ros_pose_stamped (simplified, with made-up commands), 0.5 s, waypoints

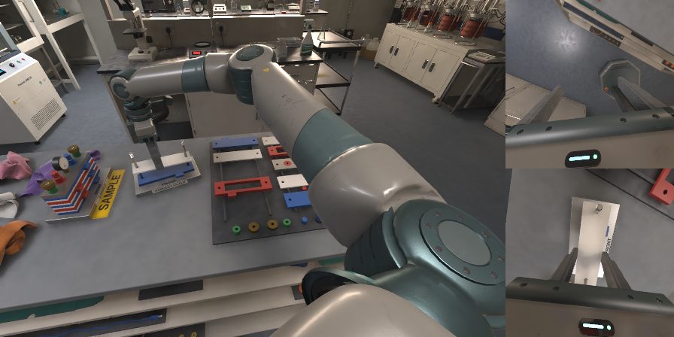R 752 -216 88, 0 0 -100, -95 31 0, 55. L 385 379 380, -1 -1 -100, 0 -100 1, 128. Base. Head -43 42. Camera 116 -56 576, 54 -51 -68, -69 -73 0
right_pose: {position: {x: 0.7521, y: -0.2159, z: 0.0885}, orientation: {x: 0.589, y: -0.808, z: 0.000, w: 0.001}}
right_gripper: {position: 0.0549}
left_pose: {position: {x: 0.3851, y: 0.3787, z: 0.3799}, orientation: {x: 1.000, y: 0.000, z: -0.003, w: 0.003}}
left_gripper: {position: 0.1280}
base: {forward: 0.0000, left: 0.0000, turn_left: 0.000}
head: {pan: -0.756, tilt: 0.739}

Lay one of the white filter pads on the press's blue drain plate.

right_pose: {position: {x: 0.7520, y: -0.2165, z: 0.0451}, orientation: {x: 0.585, y: -0.811, z: 0.002, w: 0.001}}
right_gripper: {position: 0.0433}
left_pose: {position: {x: 0.3854, y: 0.3779, z: 0.3805}, orientation: {x: 1.000, y: 0.000, z: -0.001, w: -0.001}}
head: {pan: -0.754, tilt: 0.739}
